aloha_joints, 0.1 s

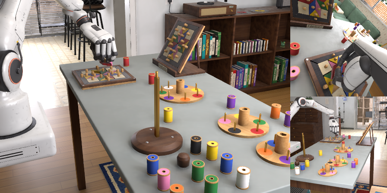R joints -57 41 75 -68 101 93, 516 438 817, 4 -3 -100, 55 -83 5, 0, tips 24 51 154, 26 79 157, 9 64 89, -15 61 80, -31 60 72. Torso joints 382. Base. Camera 75 -1003 1246, 38 85 -37, 91 -41 -1
[-0.995, 0.713, 1.305, -1.184, 1.755, 1.631, 0.00, 0.024, 0.051, 0.154, 0.026, 0.079, 0.157, 0.009, 0.064, 0.089, -0.015, 0.061, 0.080, -0.031, 0.060, 0.072, 0.382, 0.000, 0.000, 0.000]

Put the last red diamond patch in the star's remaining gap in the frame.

[-1.037, 0.706, 1.330, -1.171, 1.839, 1.689, 0.00, 0.025, 0.056, 0.152, 0.026, 0.074, 0.154, 0.009, 0.064, 0.089, -0.015, 0.062, 0.079, -0.030, 0.060, 0.072, 0.382, 0.000, 0.000, 0.000]
